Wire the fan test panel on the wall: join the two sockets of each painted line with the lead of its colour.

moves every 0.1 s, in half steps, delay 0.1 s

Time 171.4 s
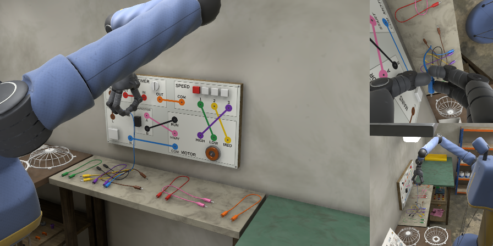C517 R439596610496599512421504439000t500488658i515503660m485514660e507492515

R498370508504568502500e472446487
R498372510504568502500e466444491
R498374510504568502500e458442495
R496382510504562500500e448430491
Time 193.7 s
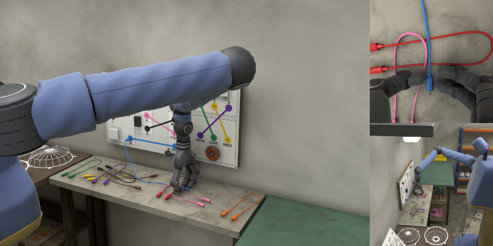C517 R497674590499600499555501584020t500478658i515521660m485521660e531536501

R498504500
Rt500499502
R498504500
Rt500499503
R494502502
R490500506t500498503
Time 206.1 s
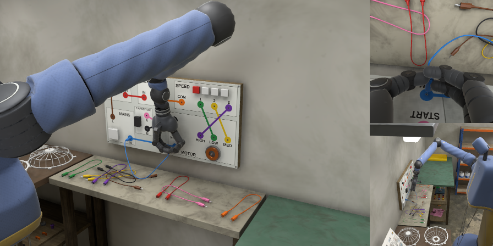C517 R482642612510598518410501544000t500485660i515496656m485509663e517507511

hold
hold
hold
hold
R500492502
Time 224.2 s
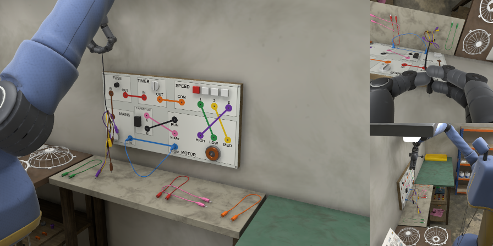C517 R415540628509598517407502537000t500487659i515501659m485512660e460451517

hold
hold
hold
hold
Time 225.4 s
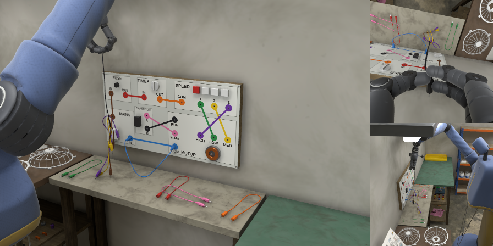C517 R415540628509598517407502537000t500487660i515501659m485512660e460451517

hold
hold
R494492496514500492500t500525481i500483488e498482478
R492484492528500485500e493462450
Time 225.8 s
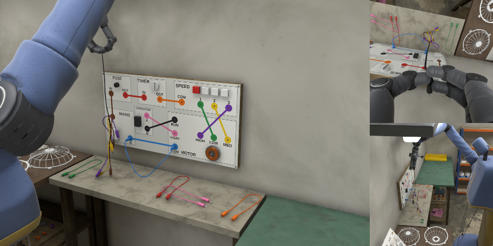C517 R415540628509598517407502537000t500487660i515500659m485512660e460451517

R488472486536500479500e495458442
R488466484542500477500e497464448
R488460488544500477500
R490454490544500477500
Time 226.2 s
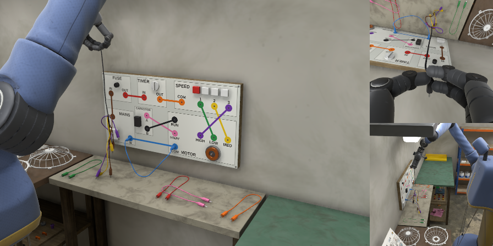C517 R414535627523588541408506539000t500487660i515501659m485512660e459442505

R492448492540500477500
R490444492534500479500e471470463
R490442492530500483500e471472465
R492442492528500485500e475476470
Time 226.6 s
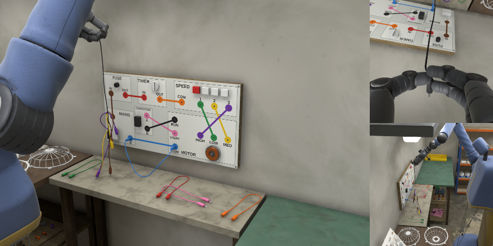C517 R414524626536567565409509541000t500487660i515501659m485512660e454435496

R494442492524500486500e477478474
R494444494522500486500e474480478
R492450496520500488500e476484480
R492460496518500490500
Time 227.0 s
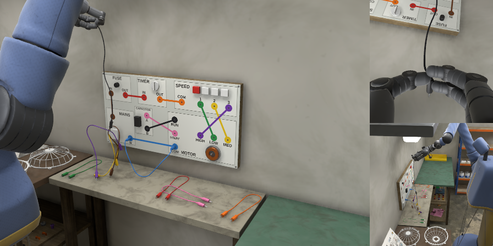C517 R413510625542547577410510543000t500487660i515501659m485512660e446428488

R494474496
Ri500484489
R498498500500500498500t500522484i500487491m500481489
Rt500518487i500489493m500484491
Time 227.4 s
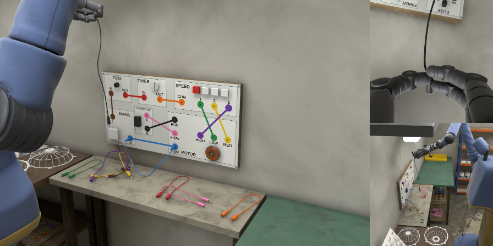C517 R413505624544541580411510544000t500487660i515500659m485512660e445427486

Rt500515490i500492495m500487493
Rt500514491i500493496m500488494
hold
hold
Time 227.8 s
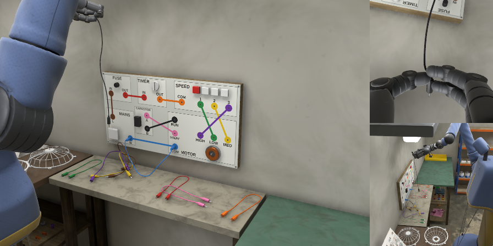C517 R413506624544541580411511543000t500487660i515500659m485512661e445427486

hold
hold
hold
hold
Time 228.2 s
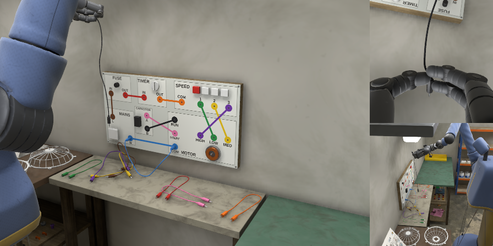C517 R413506624544541580411511543000t500487660i515500659m485512661e445427486

hold
hold
hold
hold
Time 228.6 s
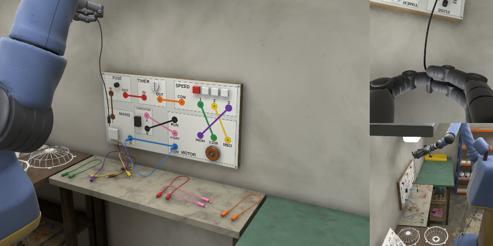C517 R413506624544541580411511543000t500487660i515500659m485512661e445427486

hold
hold
hold
hold
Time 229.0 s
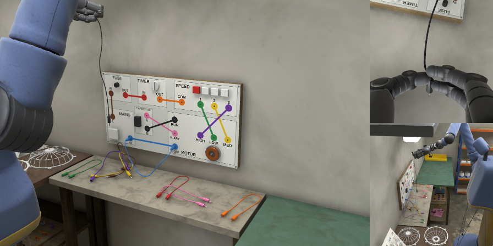C517 R413506624544541580411511543000t500487660i515500659m485512661e445427486

hold
hold
hold
hold
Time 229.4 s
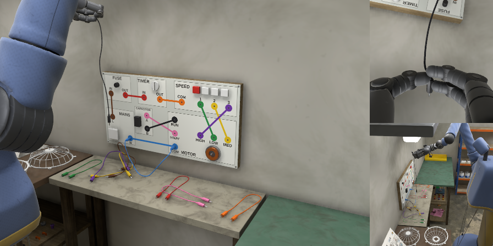C517 R413506624544541580411511543000t500487660i515500659m485511661e445427486

hold
hold
hold
hold
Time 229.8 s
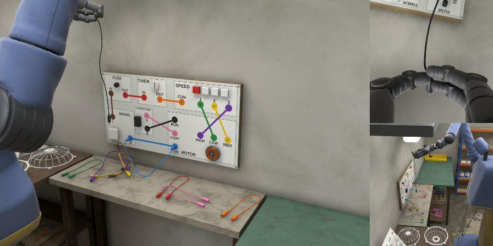C517 R413506624544541580411511543000t500487660i515500659m485511661e445427486

hold
hold
hold
hold
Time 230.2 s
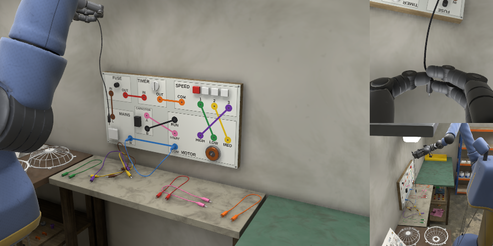C517 R413506624544541580411511543000t500487661i515500658m485511661e445427486

hold
hold
hold
hold
R502502492
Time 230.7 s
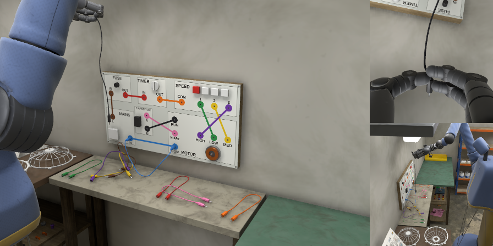C517 R413506624544541580411511543000t500487661i515500658m485511661e445427486

R512506484496500502500
R520510476494500504500
R527514469492500506500
R535520459488500506500e551506471
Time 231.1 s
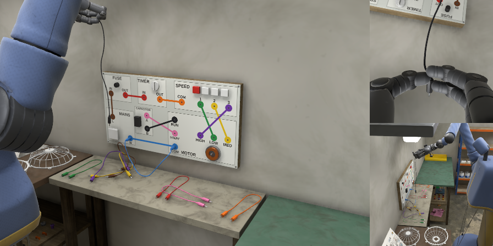C517 R417508620543544579410510543000t500487661i515500658m485511661e449428484

R541524451486500506500e557508463
R547528443484500508500t500515489i500492495m500487493e571516457
R557532437482500510500t500518487i500490494m500485492e581524452
R569536433480502512500t500520486i500489493m500483491e591530446
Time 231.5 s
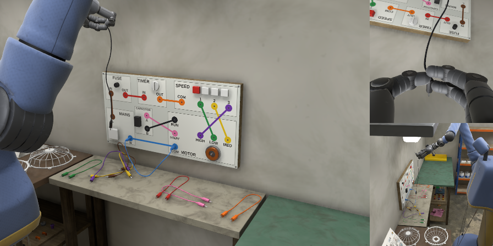C517 R429515607540556573410510541000t500487661i515500658m485511661e466431473

R579542432478502512500t500522483i500487491m500482489e597536442
R591546430474500513500t500524481i500485490m500480487e603546436
R599548428472500515500t500526479i500483488m500478486e607556432
R607550430472502513500e601562436
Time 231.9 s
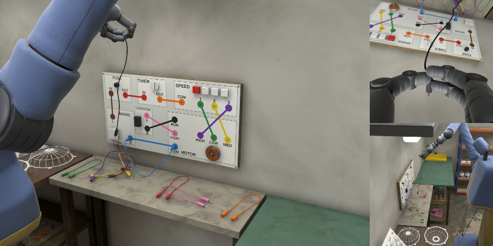C517 R447525593534570563409508540000t500487661i515500658m485511661e482437462

R611552438472502513500e591564442
R613552448472500513500e583564448
R617550456472500513500e573562457
R615548468474502513500e559556471
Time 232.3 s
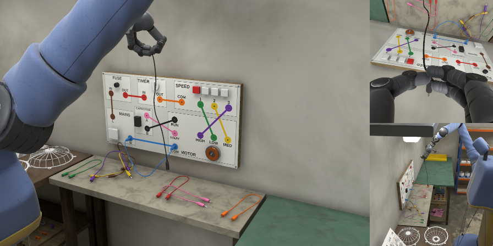C517 R472538580525585547408506538000t500487661i515500658m485511661e503451448

R610544478476502512500e544548487
R602538488478502510500e534540501
R594532498482502508500e526530510
R586528504484502506500e518524520
